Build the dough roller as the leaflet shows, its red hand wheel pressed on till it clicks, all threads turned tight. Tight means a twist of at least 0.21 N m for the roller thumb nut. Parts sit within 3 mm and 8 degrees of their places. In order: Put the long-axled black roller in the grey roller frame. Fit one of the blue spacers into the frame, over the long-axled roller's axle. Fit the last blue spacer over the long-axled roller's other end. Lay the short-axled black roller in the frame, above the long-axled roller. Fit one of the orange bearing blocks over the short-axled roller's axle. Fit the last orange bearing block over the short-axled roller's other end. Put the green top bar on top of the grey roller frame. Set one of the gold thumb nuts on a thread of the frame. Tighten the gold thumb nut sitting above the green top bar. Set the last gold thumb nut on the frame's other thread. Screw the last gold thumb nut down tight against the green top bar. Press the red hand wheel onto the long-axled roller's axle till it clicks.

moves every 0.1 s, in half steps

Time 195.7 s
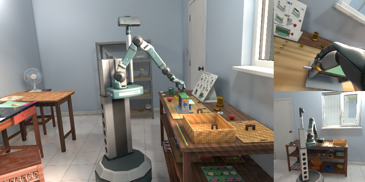C512 R597599696511596527593499463000t521546620i524559626m506559625e504484690

Rt494489504i500501500m500501500
Rt494489504
R494508498t494489504
R488508492499500502500t494486504i500503500m500503501
R481508483497500503500t494481503i500508500m500508501
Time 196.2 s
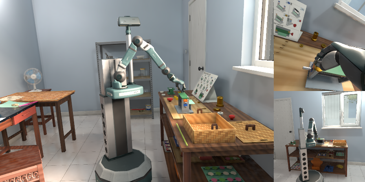C512 R597599696511596527593499463001t522544621i524560626m506561625e504484690

R482508485494496504500t493477503i500512500m500512500
R486506493492490504500t490475504i500510500m500510500
R488506498483478507500t487473504m500507500
R491508501473464510500t485471504m500502500
R492508504463450508500t483468503
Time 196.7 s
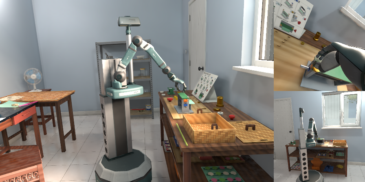C512 R596598694505599516597499477021t526537621i524572626m506573625e503484690

R488510504456438506500t482466503
R485514506451432502500t480465502
R488516504451432496500t479471500
R487520500458442494500t477471499
R494516498468456489500t477483497
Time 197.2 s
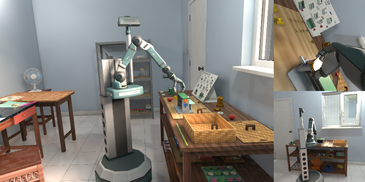C512 R594600694507597478595500532055t508503624i524572626m506573625e503484692

R498502506480472491500t502511501
Rt510520502
R499498502t512519502
Rt507511500
Rt504507500
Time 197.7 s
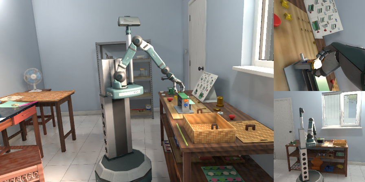C512 R594600694514594470590500543043t512515625i524572626m506573625e503483692

R501500503t505508500
Rt504501500i500489500m500489500
R502500501502502501500i500488500m500488500
R502500501504504501500t504507499i500500499m500500499
R501500498504504501500t504520497i499500498m500501498
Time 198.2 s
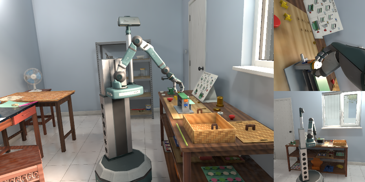C512 R594600694513595471591500542037t512514624i524565625m506566625e503484692

R501498498504504501500t505533492i499494497m499495496
R502498501504504501500t506542486i498486495m499487494
R508498503508510503500
R511496500513518505500t508540485i498485495m500491497
R512494496520526505500m500493498
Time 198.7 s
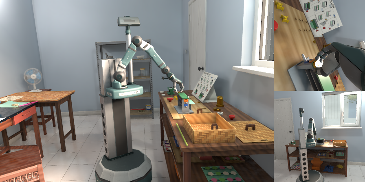C512 R593600694507597477594501533023t508522623i524561623m506558621e503484692

R513494494524534504500i498487496
R513496494526538505500t512540485i497489496
R511496493527540503500m500492497
R511496491527540501500t516540485
R510496491528540499500t514538486m500492497
